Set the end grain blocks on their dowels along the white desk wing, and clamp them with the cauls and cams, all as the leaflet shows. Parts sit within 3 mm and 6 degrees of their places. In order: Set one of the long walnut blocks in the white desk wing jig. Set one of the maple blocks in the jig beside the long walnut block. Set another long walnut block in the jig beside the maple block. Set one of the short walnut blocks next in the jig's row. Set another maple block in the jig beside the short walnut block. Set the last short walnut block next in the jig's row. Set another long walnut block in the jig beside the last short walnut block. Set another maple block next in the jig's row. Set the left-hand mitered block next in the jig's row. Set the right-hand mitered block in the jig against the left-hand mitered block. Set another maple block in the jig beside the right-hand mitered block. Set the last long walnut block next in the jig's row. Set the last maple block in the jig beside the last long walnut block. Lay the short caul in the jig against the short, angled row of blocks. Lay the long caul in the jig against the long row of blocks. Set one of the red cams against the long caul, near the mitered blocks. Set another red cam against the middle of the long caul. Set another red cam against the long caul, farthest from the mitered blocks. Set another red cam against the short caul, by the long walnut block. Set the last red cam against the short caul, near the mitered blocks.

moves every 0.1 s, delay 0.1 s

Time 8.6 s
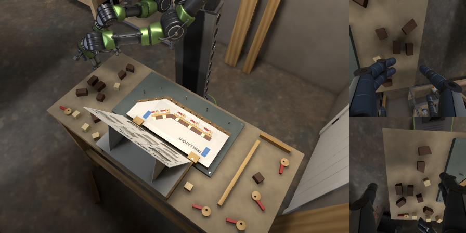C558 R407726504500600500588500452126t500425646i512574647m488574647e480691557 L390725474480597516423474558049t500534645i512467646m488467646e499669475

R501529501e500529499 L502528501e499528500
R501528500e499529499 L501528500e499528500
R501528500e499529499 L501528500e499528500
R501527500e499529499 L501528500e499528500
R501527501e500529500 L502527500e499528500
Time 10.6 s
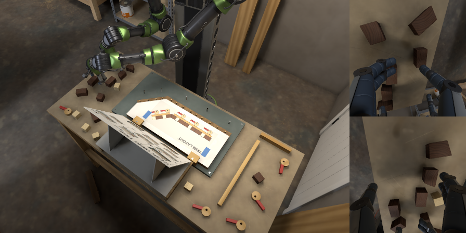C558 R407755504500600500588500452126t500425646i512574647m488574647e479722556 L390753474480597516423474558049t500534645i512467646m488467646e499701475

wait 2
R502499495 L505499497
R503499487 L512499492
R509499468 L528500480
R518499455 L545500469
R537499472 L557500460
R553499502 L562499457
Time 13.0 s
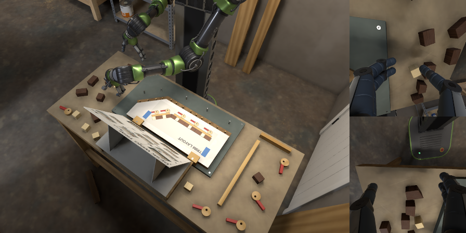C558 R436755524500600500587500451126t500425646i512574647m488574647e486704594 L417753455480597516424474559049t500534645i512467646m488467646e520714470

B502484451
B502481440
B501478431
B501476425
B501476423
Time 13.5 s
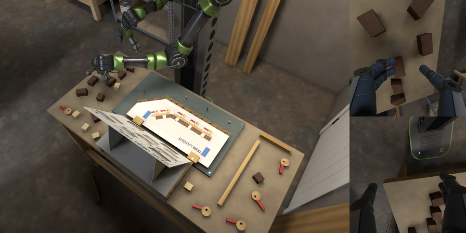C558 R428755545500600500575500434126t500425646i512574647m488574647e490704602 L394754481484597520437474573049t500534645i512467646m488467646e501714475

B501477425
B501478430
B502481439
B502485450
B501489463
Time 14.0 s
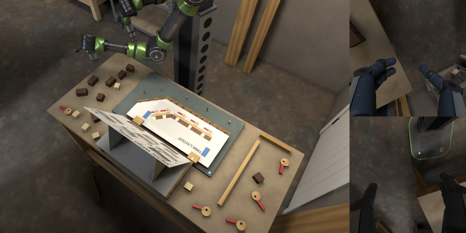C558 R424755573500600499557499418126t500425646i512574647m488574647e499704613 L376753519489597523457475587049t500534645i512467646m488467646e477714487

B500493477
hold
hold
hold
hold
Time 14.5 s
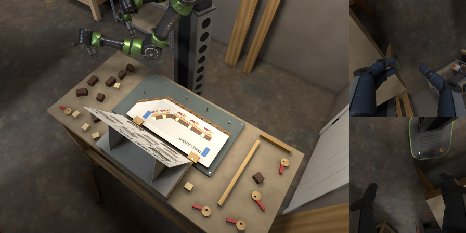C558 R424755579500600500552500415126t500425646i512574647m488574647e502704616 L374753528490597524462474589049t500534645i512467646m488467646e471714491

hold
hold
hold
hold
hold
L501499494
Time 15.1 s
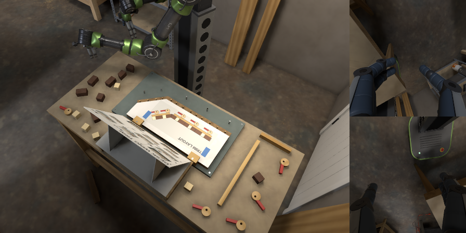C558 R424755579500600500552500415126t500425646i512574647m488574647e502704616 L373753528490597524462474589049t500534645i512467646m488467646e471714491

L499499486499501500500
L497499467497503500500
L494499446494505499500
L491499427493507499500
L489499414491509498500
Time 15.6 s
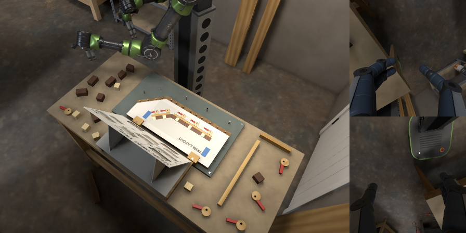C558 R424755579500600500552500415126t500425646i512574647m488574647e502704616 L372753520491597522464477590049t500534645i512467646m488467646e470714489

L489499407491509498500
L489499406490510497500
L490500409491509497500
L490501415491509497500
L492503428491509497500
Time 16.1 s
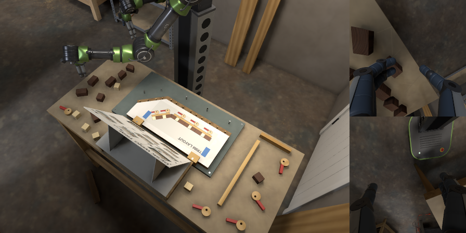C558 R424755578500600500552500415126t500425646i512574647m488574647e502704616 L368754486496599511474488596049t500534645i512467646m488467646e460706478

L494504442491509497500
L497504461493507498500
L498503478495505499500
L500501489
hold
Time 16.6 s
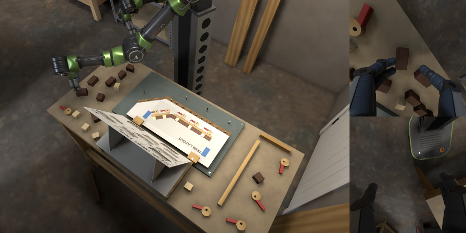C558 R424755578500600500552500415126t500425646i512574647m488574647e502704616 L365755464500600502484498599049t500534645i512467646m488467646e451698469

hold
hold
L501500500
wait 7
L501499501
hold
hold
L502503498
L503508496500501500500
